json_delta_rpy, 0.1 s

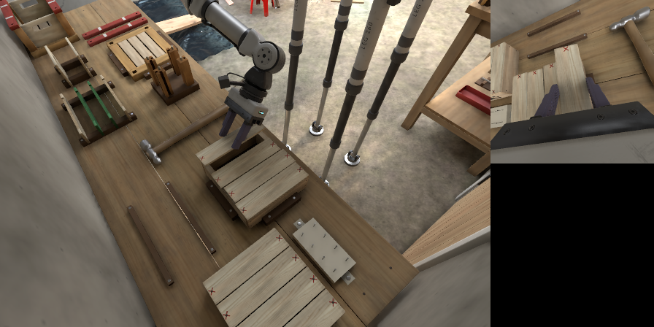R 666 166 112, 68 10 -72, 0 -99 -14, 52. Base. Camera 873 578 686, -28 -47 -84, -80 60 -7

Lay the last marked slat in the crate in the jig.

{"arm": {"position": {"x": -0.9, "y": 0.4, "z": -2.5}, "grip": 0.36}}
